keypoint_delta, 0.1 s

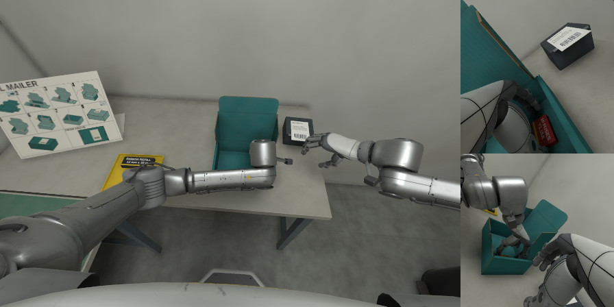R 285 556 392, -25 94 23, -69 -34 64, 54, tips 13 16 134, 25 86 135, 7 86 135, -11 86 132. L 120 674 456, 0 100 0, -7 0 -100, 65, tips 12 -10 134, 26 -91 136, 7 -91 136, -11 -44 71. Base. Head 3 53. Camera 709, 0 80 59, 100 0 0

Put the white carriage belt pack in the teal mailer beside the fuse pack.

R500500500497498502503501497t500500500i500500500m500500500r500500500 L498460498500500495500500504t500499500i500500500m500501500r500500500 B500500500 E501500
